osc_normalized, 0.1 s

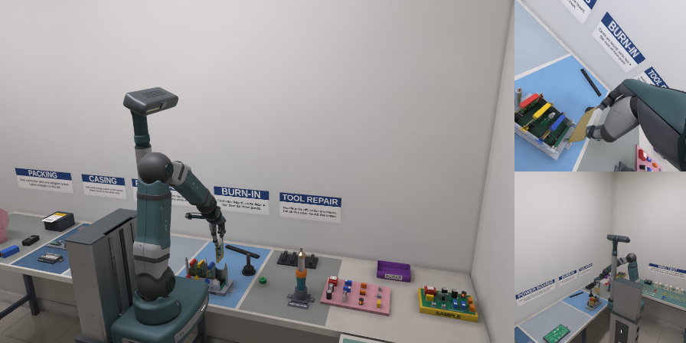R 50 455 225, 3 -1 -100, -3 100 -1, 22, tips 14 21 124, 14 70 125, 7 45 62. Base. Camera 719 -862 969, -33 90 -29, 94 34 -3

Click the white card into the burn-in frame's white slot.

[-0.005, 0.001, -0.074, 0.000, 0.000, 0.000, 0.86, 0.000, 0.000, 0.000, 0.000, 0.000, 0.000, 0.000, 0.000, 0.000, 0.000, 0.000, 0.000]
